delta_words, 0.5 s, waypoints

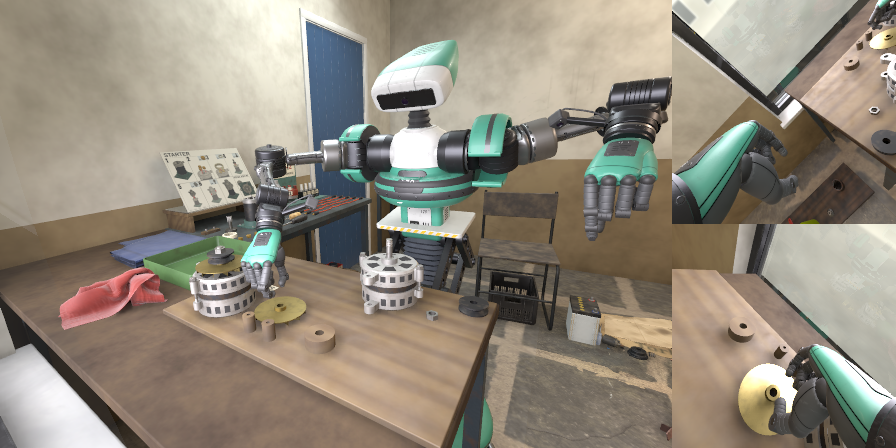R -140 311 623, 13 99 -3, -25 0 -97, 20, tips 17 22 107, 17 71 108, 6 43 74, -10 40 66, -21 39 59. L 397 150 477, 1 100 0, 73 0 69, 19, tips 15 -23 124, 15 -71 125, 6 -44 74, -10 -40 66, -21 -39 60. Base. Camera 371, -1 25 97, 100 5 0

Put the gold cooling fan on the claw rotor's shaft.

R right 2 down 41 near 1 tipaway 0 open 1t500500500i500500500m500500500l500500500 L open 1t500500500i500500500m500500500r500500499l500500500 B500500500
